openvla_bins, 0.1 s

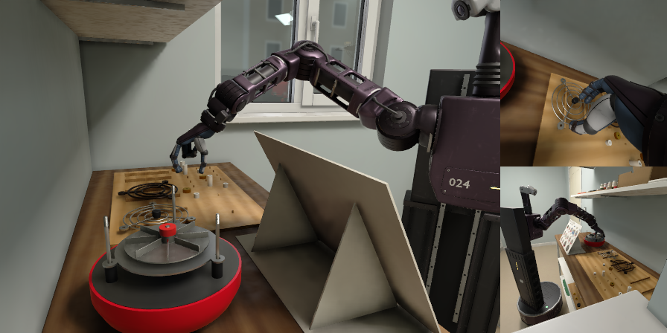R -147 5 798, -3 98 17, -99 -5 11, 43, tips 13 11 104, 20 67 105, 5 67 105, -8 34 55, -18 33 50. Base. Camera 375, 2 -97 -25

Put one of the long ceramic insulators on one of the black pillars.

128 130 147 128 128 128 137 128 128 128 128 128 128 128 128 128 128 128 128 128 128 128 128 128 128
